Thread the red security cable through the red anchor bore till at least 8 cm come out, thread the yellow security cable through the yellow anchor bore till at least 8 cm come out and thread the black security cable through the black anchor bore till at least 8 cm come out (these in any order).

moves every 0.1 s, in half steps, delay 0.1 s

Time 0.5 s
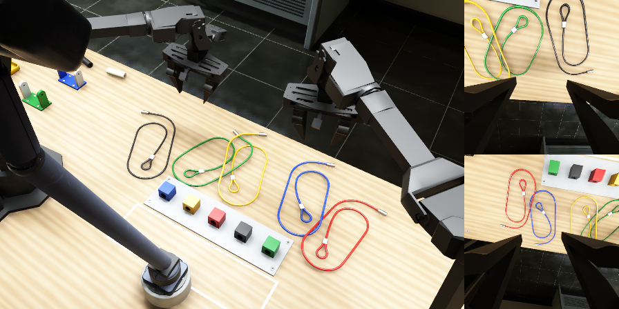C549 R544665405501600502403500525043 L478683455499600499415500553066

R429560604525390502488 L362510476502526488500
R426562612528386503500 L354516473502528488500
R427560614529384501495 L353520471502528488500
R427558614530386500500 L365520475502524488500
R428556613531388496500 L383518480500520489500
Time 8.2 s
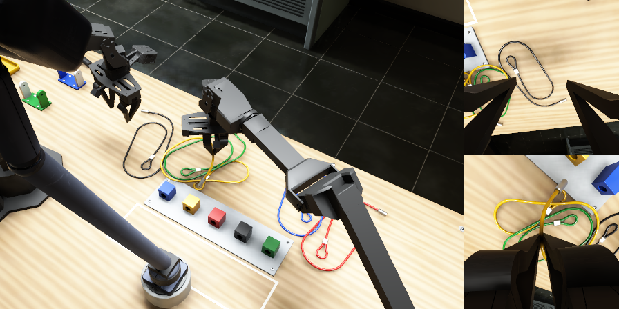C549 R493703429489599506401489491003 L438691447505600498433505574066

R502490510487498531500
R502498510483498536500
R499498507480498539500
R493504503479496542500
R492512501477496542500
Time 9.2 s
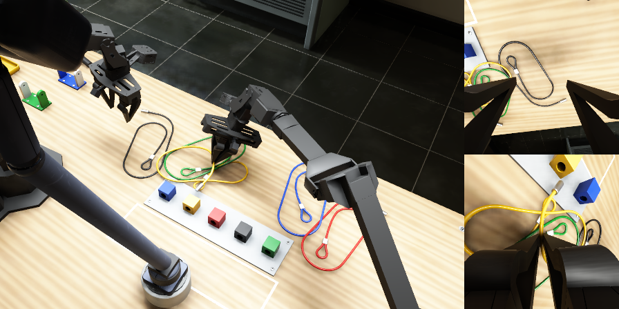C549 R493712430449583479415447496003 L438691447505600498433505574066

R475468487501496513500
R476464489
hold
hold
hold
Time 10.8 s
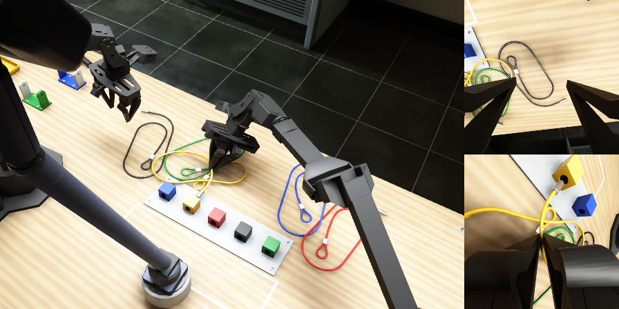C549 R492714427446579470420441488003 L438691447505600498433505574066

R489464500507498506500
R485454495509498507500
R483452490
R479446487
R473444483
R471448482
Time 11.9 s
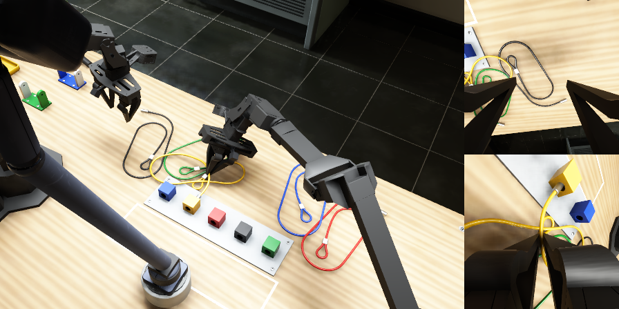C549 R490714424446579471420441488003 L438691447505600498433505574066

hold
hold
R483450496
hold
R483450496
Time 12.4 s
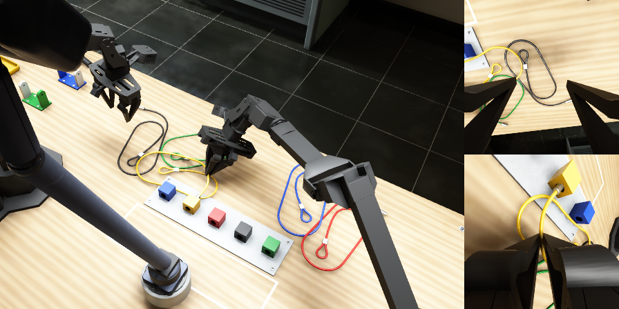C549 R490715423446579471420441488003 L438691447505600498433505574066

R482450494
R477450486509500507500
R471450478
R465450469509502505500
R465452465509506505500
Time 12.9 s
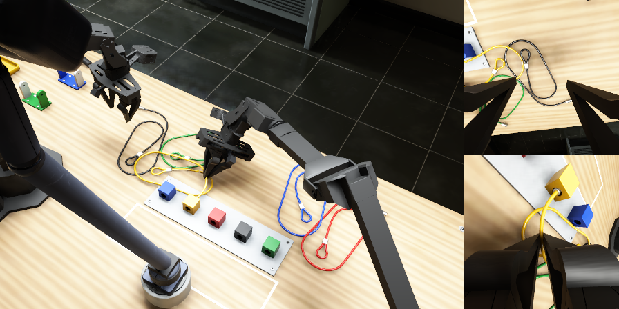C549 R488714420446579471420441488003 L438691447505600498433505574066

R467456464509508505500
R470458465509512505500
R474460470509512505500
R476460475509512505500
R480458484
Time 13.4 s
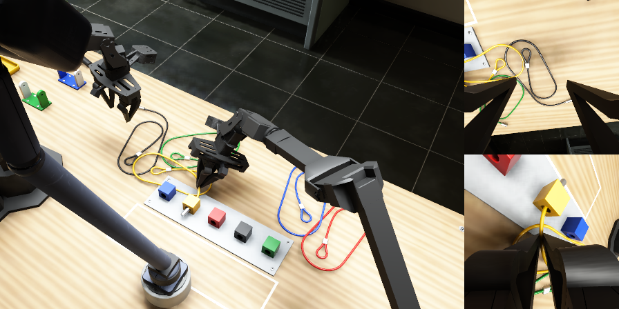C549 R484715414445580475419442493003 L438691447505600498433505574066

hold
R486456497
R487454501507502506513
hold
hold
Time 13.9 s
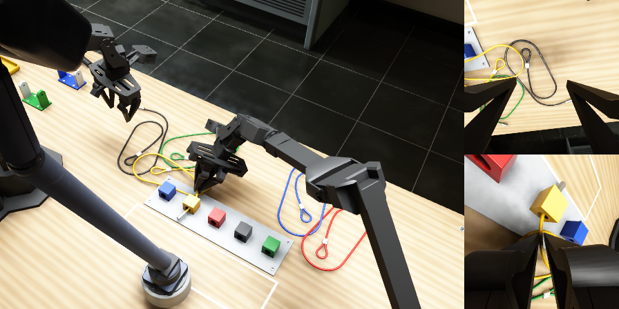C549 R484716412444580477419442495011 L438691447505600498433505574066

hold
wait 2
R502442514509502507500 L518496486499498498497
R515428526 L535502464497498499491
R537408536511500506500 L558510432496498500500
R563396541515496505500 L577514404496500500493
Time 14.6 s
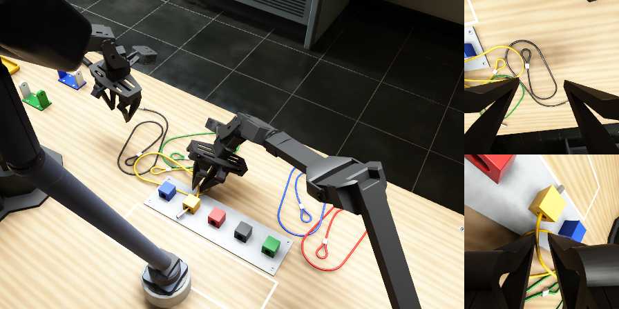C549 R484714412444580477419442494016 L440692445504600497431505573057

R588392532522488501500 L589514388494498501500
R608396515527478497500 L594516379493498499493
R628408494531468491500 L597514376491498499500
R640420482534462488500 L598514373491496499493
R646430481536460487500 L598514372491496499500
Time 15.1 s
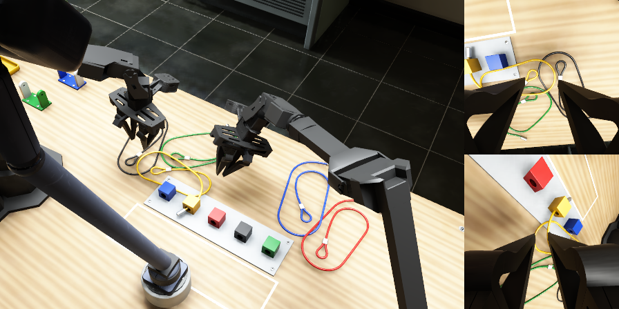C549 R503702415450584479419447477016 L455697423501600492429506571039

R648440485536458487503 L599516369491496499493
R651458488532456484500 L598516372491496499500
R654474489532454482504 L593518376491496499497
R655486491529452481500 L577524395491498499500
R656494494529452481506 L561530420
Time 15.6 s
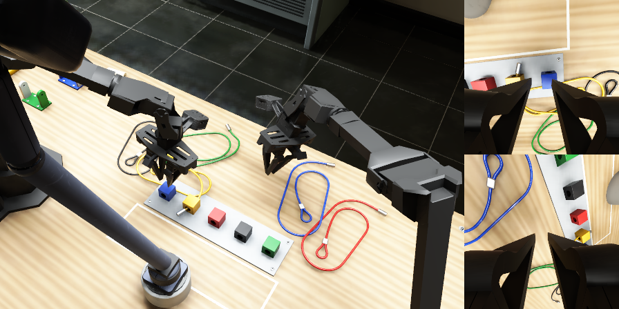C549 R529698411464592483425461446016 L470703402499599487427508568026

R655498497526452480500 L541534448
R657500501528452479500 L526532469497500499500
R655502502528452479500 L514522483
R649504504526452480504 L511508491
R636506503524456481500
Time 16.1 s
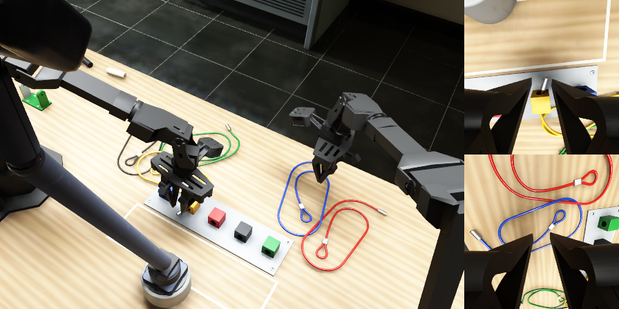C549 R558702410483598488446480419022 L477711392496599485427507567026

R618510502521462482500
R590518501516472487500
R559524501509482492500
R533518501
R518510501
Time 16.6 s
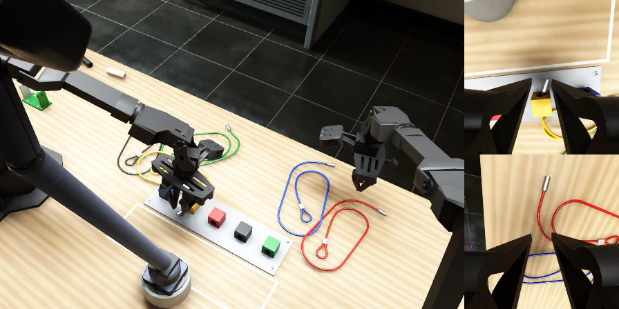C549 R580708409495600494466493406026 L477712391496599485426507567026

R509504501
hold
hold
hold
L505498496500504496500
L501506497503508497500
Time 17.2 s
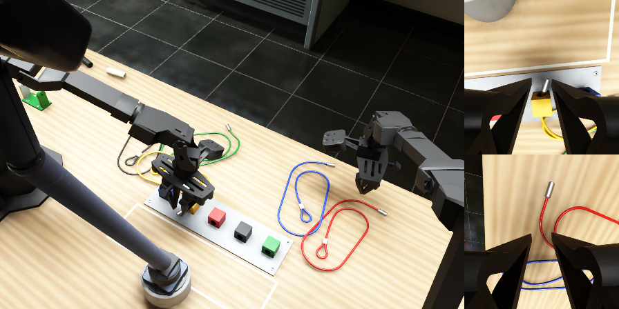C549 R581709409496600495468494406026 L477712391496599485426507567026

L498518501505510496500
L494526502506510498500
L496526506504506498500
L498522510
L501512508
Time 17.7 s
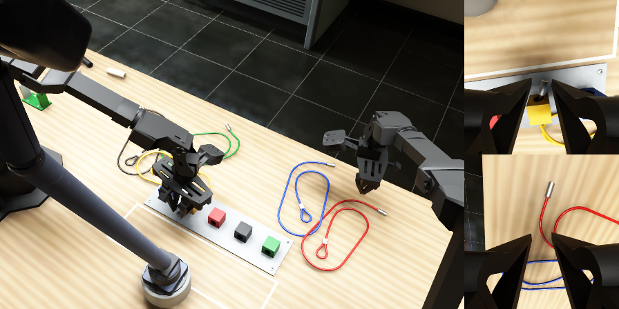C549 R581710409496600495468494406026 L476717393496599488429506571026

L503504507
hold
hold
hold
L505494507499498498474
hold
